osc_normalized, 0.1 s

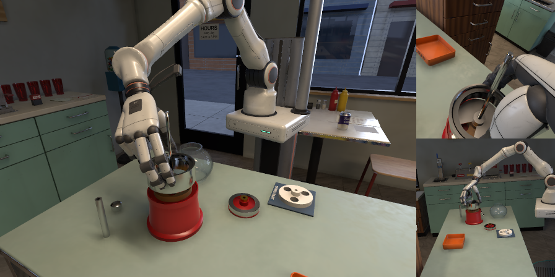R 704 103 174, -21 27 -94, 77 64 1, 116, tips 21 -4 177, 34 133 178, 9 133 178, -14 59 80, -31 59 73. Base. Camera 1019 505 450, -70 -61 -38, -65 76 -1

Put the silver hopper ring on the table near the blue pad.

[-0.002, -0.002, 0.112, 0.000, -0.001, 0.005, -0.49, 0.000, 0.000, 0.000, 0.000, 0.000, 0.000, 0.000, 0.000, 0.000, 0.000, 0.000, 0.000, 0.000, 0.000, 0.000, 0.000, 0.000, 0.000]
